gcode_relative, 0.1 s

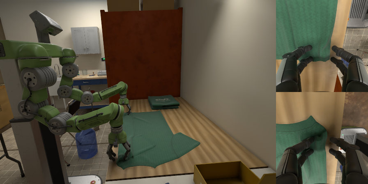R 448 -274 18, 1 0 -100, -100 1 -1, 41, tips 19 -28 147, 18 29 146, -18 28 146, -18 -33 148. L 459 308 19, 1 0 -100, -100 1 -1, 52, tips 18 34 147, 18 -35 147, -18 -34 147, -18 34 147. Base. Camera 528 -935 533, 5 97 -25, 100 -6 -5

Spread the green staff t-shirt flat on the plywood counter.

T1 G91 G1 X-2.2 Y-0.1 Z0.1 A0.0 B0.0 C0.0 S40.9
T1 M100 (ring) 0.0 1.6 0.3
T2 G91 G1 X-1.7 Y0.2 Z0.0 A0.0 B0.0 C0.0 S51.9
